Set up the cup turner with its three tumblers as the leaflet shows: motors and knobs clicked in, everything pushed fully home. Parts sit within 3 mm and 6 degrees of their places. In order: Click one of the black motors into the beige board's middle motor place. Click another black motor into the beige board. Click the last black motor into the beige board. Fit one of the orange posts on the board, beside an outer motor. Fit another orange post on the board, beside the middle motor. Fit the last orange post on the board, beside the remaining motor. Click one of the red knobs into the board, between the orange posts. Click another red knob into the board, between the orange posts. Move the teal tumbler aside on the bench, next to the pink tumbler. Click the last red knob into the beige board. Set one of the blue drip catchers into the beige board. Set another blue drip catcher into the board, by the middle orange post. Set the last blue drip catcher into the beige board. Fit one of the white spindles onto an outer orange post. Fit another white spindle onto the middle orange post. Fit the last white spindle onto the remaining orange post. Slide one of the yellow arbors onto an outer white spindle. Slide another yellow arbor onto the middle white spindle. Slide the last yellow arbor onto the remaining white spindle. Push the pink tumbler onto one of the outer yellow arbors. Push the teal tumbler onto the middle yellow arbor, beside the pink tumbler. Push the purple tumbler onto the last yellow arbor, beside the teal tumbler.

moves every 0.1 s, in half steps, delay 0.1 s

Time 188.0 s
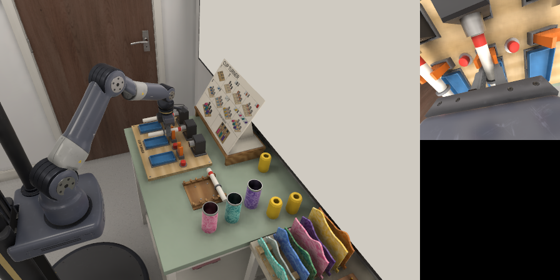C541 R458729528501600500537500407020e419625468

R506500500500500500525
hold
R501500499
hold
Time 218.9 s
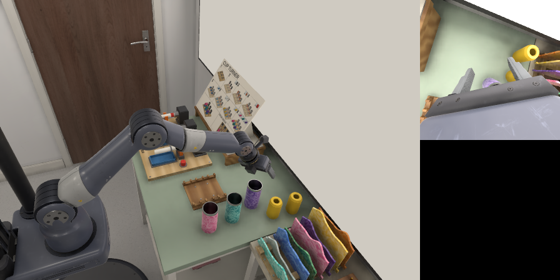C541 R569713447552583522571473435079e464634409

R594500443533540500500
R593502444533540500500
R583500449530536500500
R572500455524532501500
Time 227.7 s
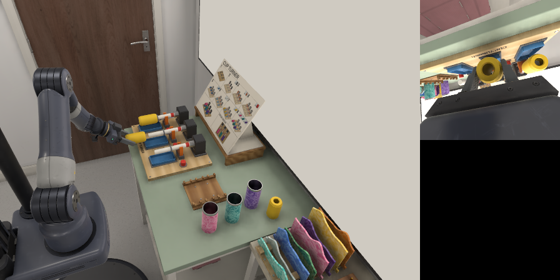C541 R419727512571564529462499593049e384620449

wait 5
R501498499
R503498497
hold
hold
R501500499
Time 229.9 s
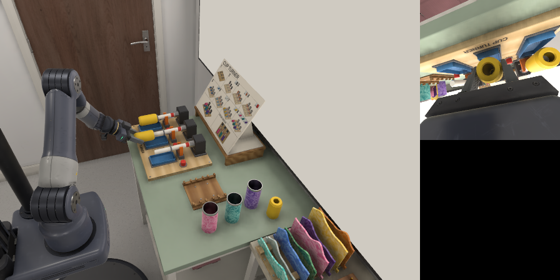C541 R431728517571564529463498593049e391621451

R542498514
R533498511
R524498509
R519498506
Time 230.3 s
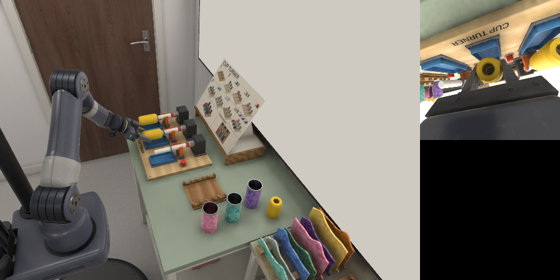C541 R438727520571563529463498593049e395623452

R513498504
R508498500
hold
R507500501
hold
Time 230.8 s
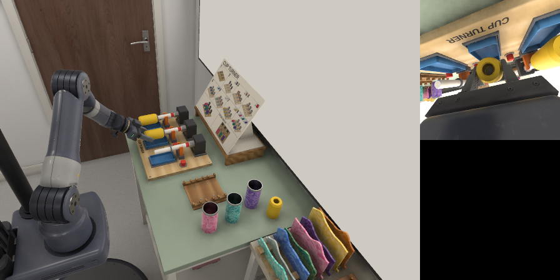C541 R439727520572563529464498593049e395623453

hold
R507498501500500500517
hold
hold
R501500499
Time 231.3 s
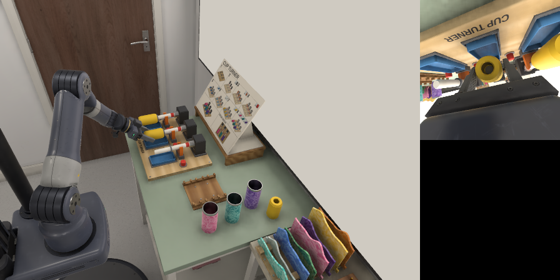C541 R440727521572563529464498593066e396623453

R500496497
R500482497
R500462497
R503440494501502501500
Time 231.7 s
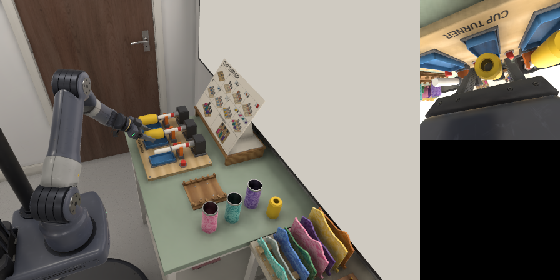C541 R440723521572563529464498593066e396621451

R511428488504506501500
R526442478509512505500
R544462467514520508500
R563476452522530512500
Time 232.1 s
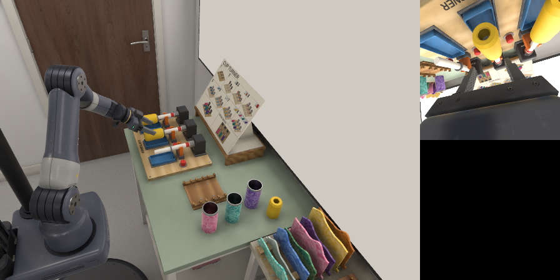C541 R446711516572564527472491596066e398613442

R577478443526538516500
R583478437528540517500
R584480436527540515500
R584480436527542515500
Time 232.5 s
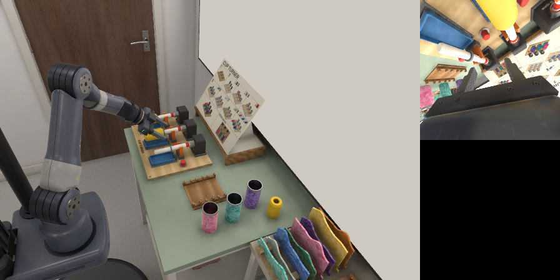C541 R463707503570568520503469595066e406608434

R585480437528542517500
R585480437528542517500
R584482436529542516500
R583484437529542516500
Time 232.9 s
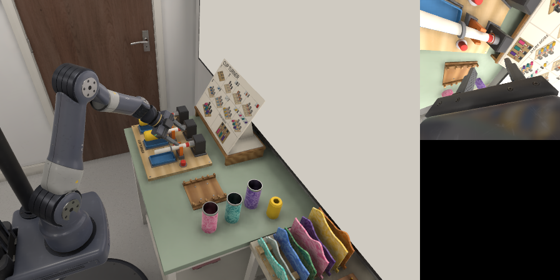C541 R482703490566574513536453580066e414605425

R581488439529540516500
R584492439529540516500
R585494437529542516500
R584496439528542517500
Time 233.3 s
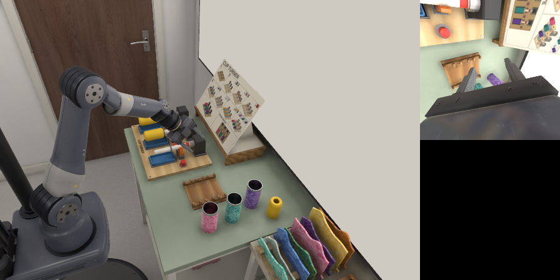C541 R500702477560579511564444553066e421605419

R584496439528540517500
R581496439527540515500
R583496437527542515500
R583498440529542516500
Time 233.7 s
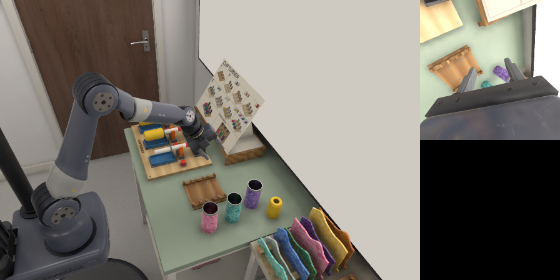C541 R519701463553584510582446518066e431607414

R583500440529540516500
R581502442527540515500
R583506440529542516500
R583510440528542517500
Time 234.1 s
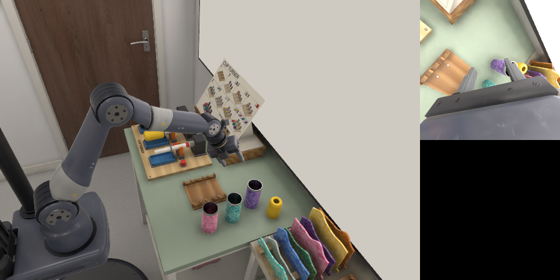C541 R537702451546588514588457480066e443613409

R583512440528540517500
R584512442529540516500
R583510443527540515500
R583510443527542515500
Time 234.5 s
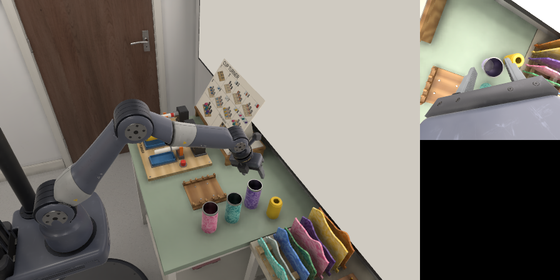C541 R556705438539590520581477446066e457623404

R579510445527540515500
R570510451526534513500
R558510458520528511500
R540522472513520507500
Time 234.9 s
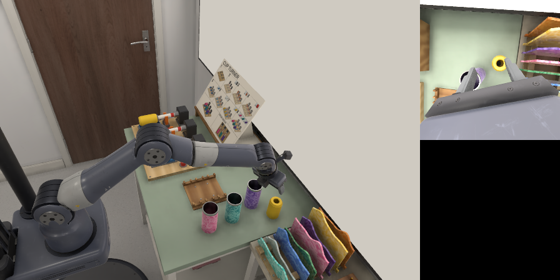C541 R572707427536590527565497424066e470638397

R523536484509512503500
R510538493504506501500
R501530499
R499518501
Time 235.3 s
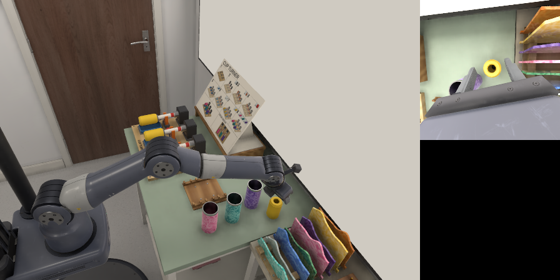C541 R576715425535589528560501420066e473644396

R497506500
R499500499
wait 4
R497498500
R496498502
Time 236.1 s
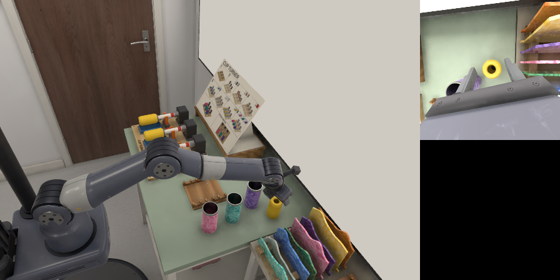C541 R576716425536589528560501420066e473645396

hold
hold
hold
R499504499
R499514499
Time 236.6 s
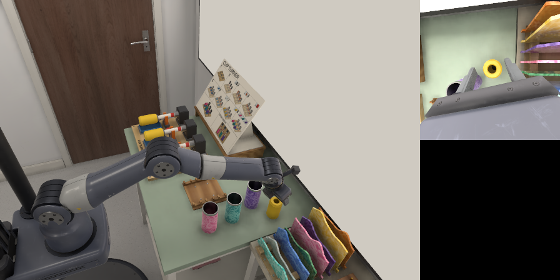C541 R575717425536589528560501420066e473644397

R497528500
R497538500
R497544500497500500500
R497540500
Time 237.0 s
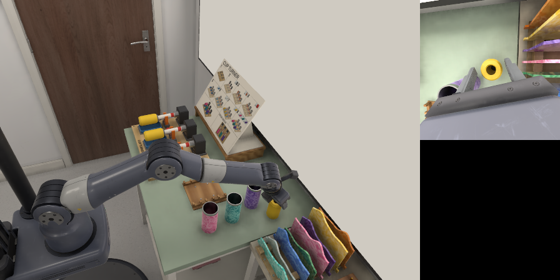C541 R575725425535589527560501420066e475648397

R497528500
R499518499
hold
R499500499
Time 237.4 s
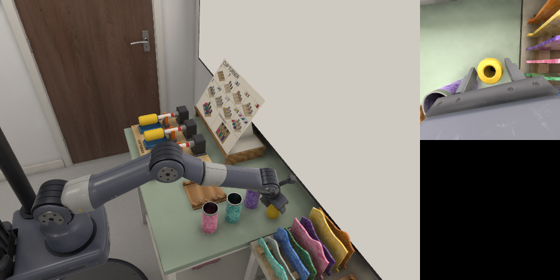C541 R575730426535589527560500420066e476650397

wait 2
R499498499500500500460
R499498499500500500460
R499498499500500500460
R497498500500500500460
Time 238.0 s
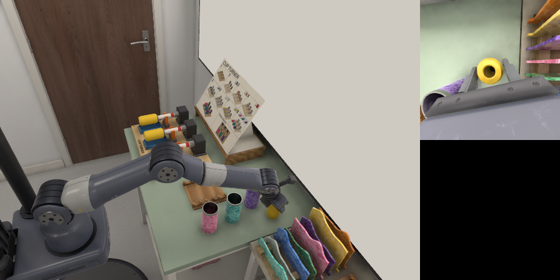C541 R575729426535590527560500420050e476650397

R497498500500502500490
R499498499500500500490
R499492499500500500490
R499482499
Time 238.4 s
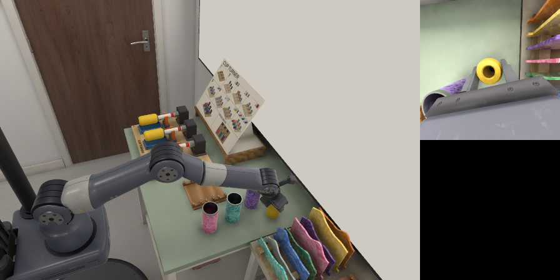C541 R575729426535590527560500420049e476649397

R497462500
R499438499
R499418499
R496404499500498500500
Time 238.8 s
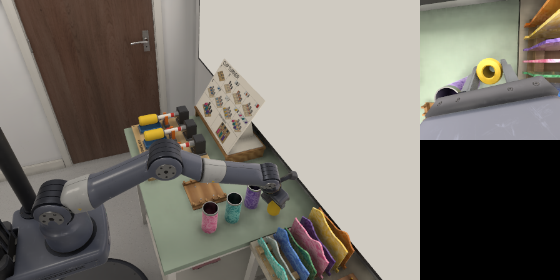C541 R575720425536590527560500420049e473644397

R485406502497494497500
R471412508490490493500
R451428515483482489500
R431444521477472487500
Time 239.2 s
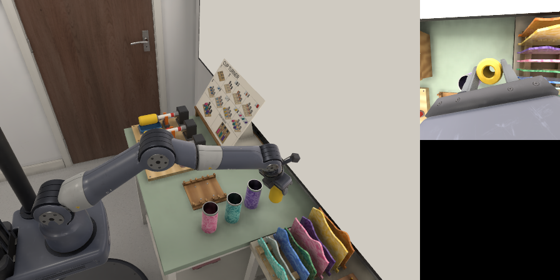C541 R571700427537590524564494424049e465631398

R416454526473468485500
R411458529468464484500
R409460527467464483500
R408460529468464481500
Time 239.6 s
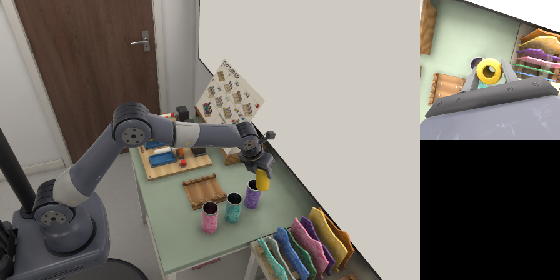C541 R553691433543589515579471446049e447614402

R406460530468464481500
R411462529468464484500
R409468530467464483500
R406476530468462481500
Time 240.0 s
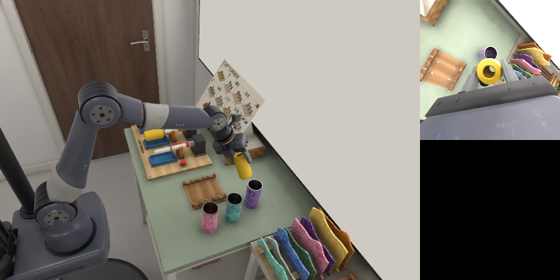C541 R533682439553585506584449479049e428602403

R406488530468462481500
R406500530467464483500
R405508535467464483500
R406510533467462483500
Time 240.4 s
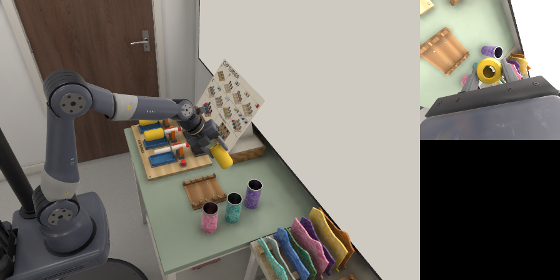C541 R512681447564577502576437517049e413597401

R406512533467460480500
R404512533467460480500
R405514535467462483500
R408516535467464483500
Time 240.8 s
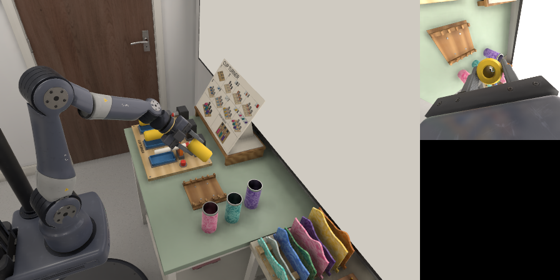C541 R491684455574567504556436553049e404595400

R409524533468464481500
R412532533468464481500
R418542530470466483500
R419552531471468484500
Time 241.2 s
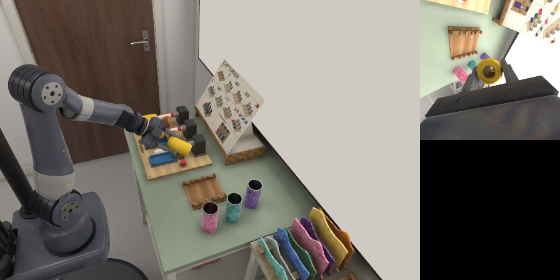C541 R471690463581558509529447580049e400596405

R422556531473468485500
R420558530471468484500
R420556530471468484500
R419558531471468484500
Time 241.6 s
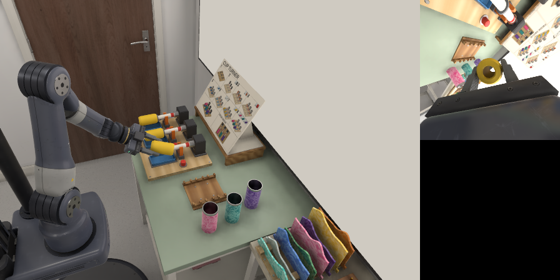C541 R453702470585550518502464593049e397600421

R422558531473468485500
R422558531473468485500
R427552528475470485500
R436546525477474487500
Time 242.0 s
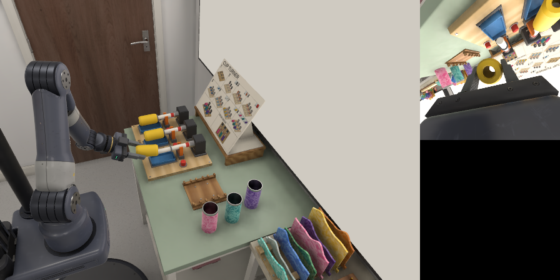C541 R436715478585545528476486596049e387610438

R452540516484482491500
R471538511488488495500
R490532507494494497500
R506526505
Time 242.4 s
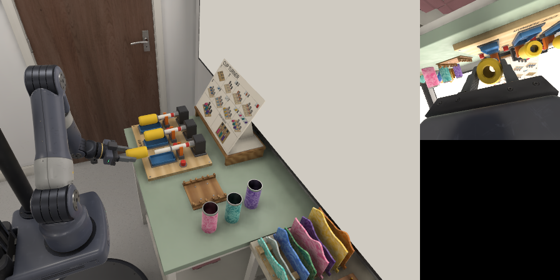C541 R426724482584543533464499593049e381617446

R517514505
R521506506
R519500506
R513498504
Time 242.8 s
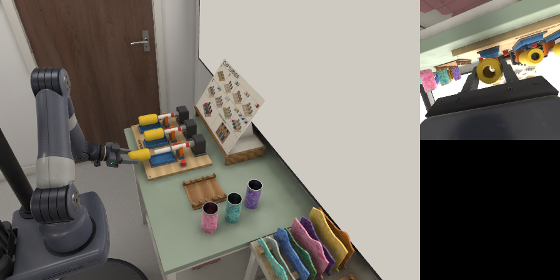C541 R430727483584543534463499593049e383619449

hold
hold
R501498499
hold
R501500499
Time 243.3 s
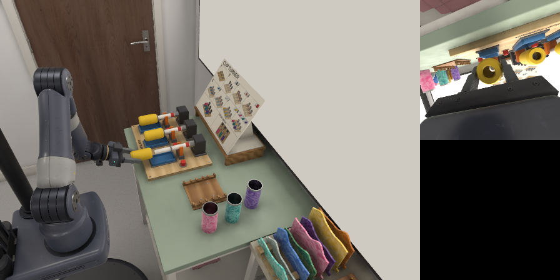C541 R431727484584543534463499593049e384619449

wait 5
R503500497
hold
hold
hold
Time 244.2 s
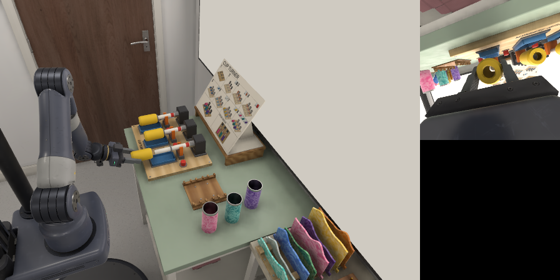C541 R431727484584543534463499593049e384619449

R504498498
R508498500500498500500
R513500501
R514500502501500501500
R517498505501500501500
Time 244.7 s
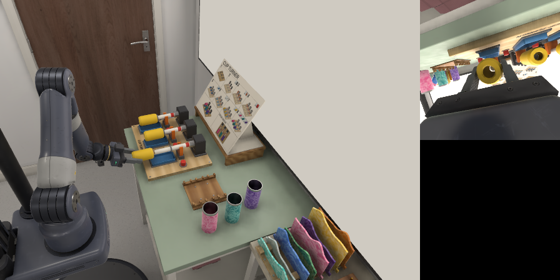C541 R433727484584543534463499593049e387619449

R523498508
R533498511
R539500514
R543500515
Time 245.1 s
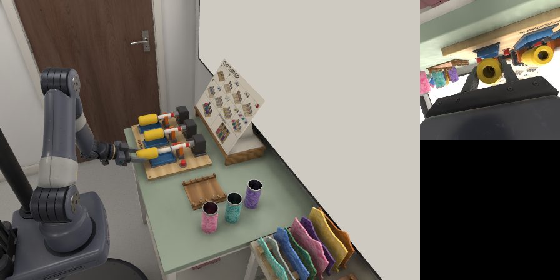C541 R439727487583543534463498593049e392620450

R545500517
R540500515
R533500511
R527500509
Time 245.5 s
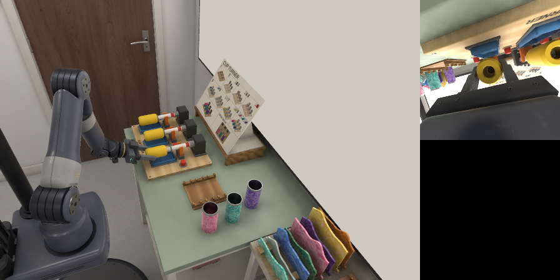C541 R448727490584542534463498593049e399621450

R520500508
R513500504
R509500503
R510500504
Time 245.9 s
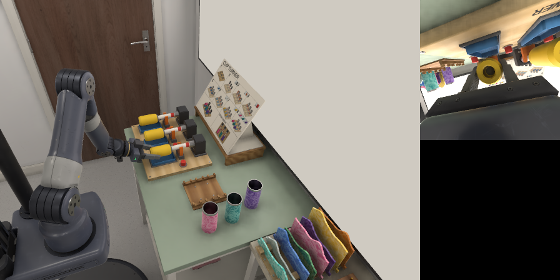C541 R451727491584543534463498593049e400621450

hold
hold
R509500503500498503537
hold
R506500500500500500500
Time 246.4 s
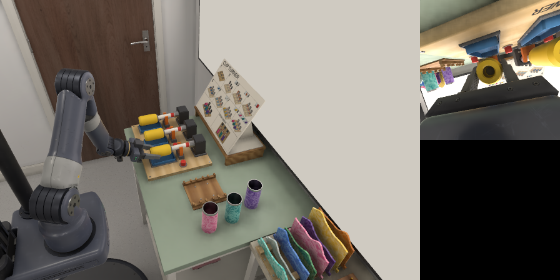C541 R452727492583543535462498593059e401620450

hold
R500498497500500500500
hold
R500490497
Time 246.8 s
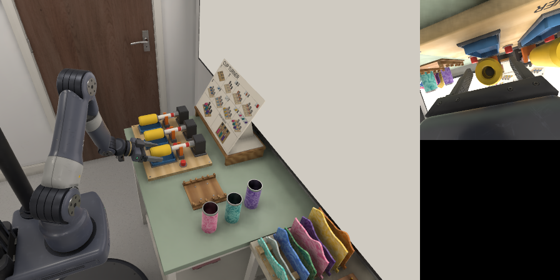C541 R453727492583543535462498593086e401621450

R499472499
R501450496
R507430490500502500500
R516436477501506499500
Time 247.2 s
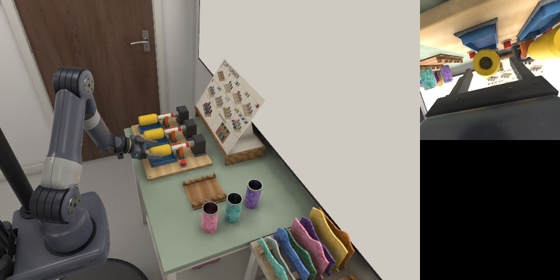C541 R453719491583543534463498593086e400613442

R530460459500510497500
R544480440500514494500
R558488423500520492500
R566490414500524492500
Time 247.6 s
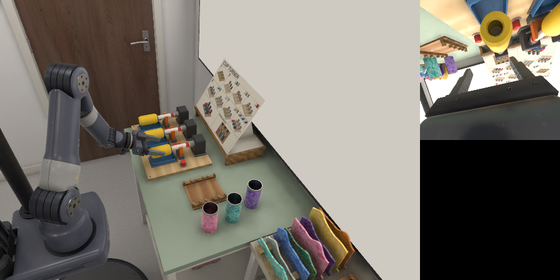C541 R460711481587541527471499596086e404609435

R567492410500524492500
R567492410500524492500
R567492407500524492500
R565490410501524490500
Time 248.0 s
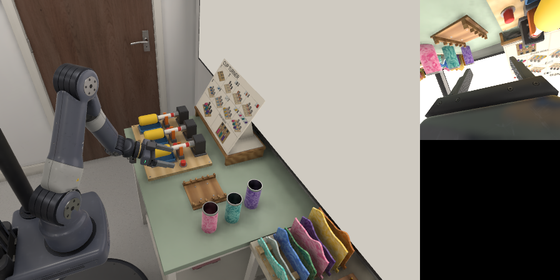C541 R476710462593535510488501599086e413609432

R565492410500524492500
R565492410500524492500
R567492407500526492500
R566490408500524492500
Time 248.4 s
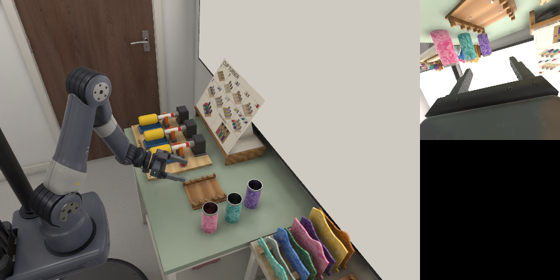C541 R490708442595529494506501600086e423610427

R563490408500524492500
R563492408501524490500
R565492410501524490500
R560492414500524492500
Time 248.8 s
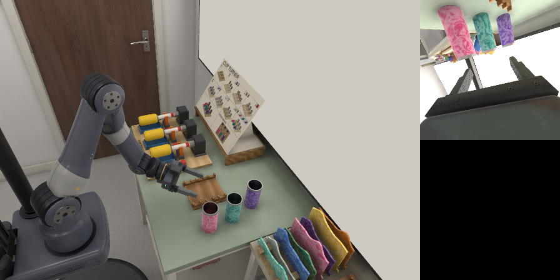C541 R504706422594523476524500597086e435612421

R552492423498520493500
R539498443500514494500
R526506464501510496500
R512514481500506497500
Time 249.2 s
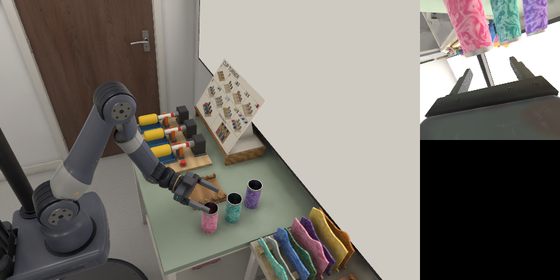C541 R515705408591519464537499593086e442614416

R504514493
R500510497
R499506499
hold
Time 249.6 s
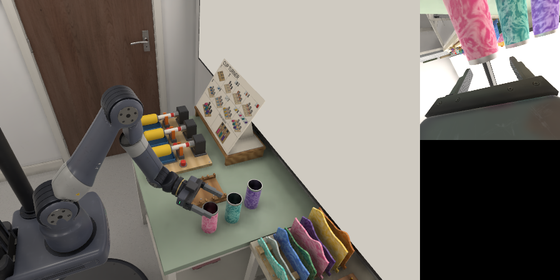C541 R516708406591518462539499592086e445617417

hold
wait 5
R497498500
hold
R499500499
